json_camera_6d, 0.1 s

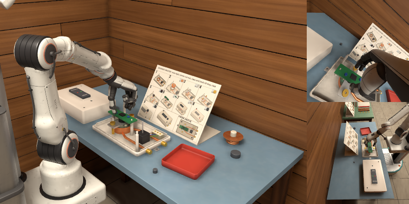R -155 29 1551, -3 91 41, 72 -27 64, 62, tips 21 25 176, 33 108 179, 9 108 178, -14 57 94, -30 56 85. Base. Camera 787, 2 -91 -41
{"arm": {"position": [-0.155, 0.029, 1.551], "rotation": [-0.696, -0.313, 0.646, 0.717, -0.267, 0.643], "gripper": 0.062, "thumb": [0.021, 0.025, 0.176], "index": [0.033, 0.108, 0.179], "middle": [0.009, 0.108, 0.178], "ring": [-0.014, 0.057, 0.094], "little": [-0.030, 0.056, 0.085]}, "base": [0.000, 0.000, 0.000]}

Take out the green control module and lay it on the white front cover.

{"arm": {"position": [-0.154, 0.039, 1.555], "rotation": [-0.694, -0.304, 0.652, 0.719, -0.268, 0.641], "gripper": 0.062, "thumb": [0.022, 0.025, 0.176], "index": [0.034, 0.108, 0.179], "middle": [0.009, 0.108, 0.178], "ring": [-0.014, 0.057, 0.095], "little": [-0.029, 0.056, 0.084]}, "base": [0.000, 0.000, 0.000]}
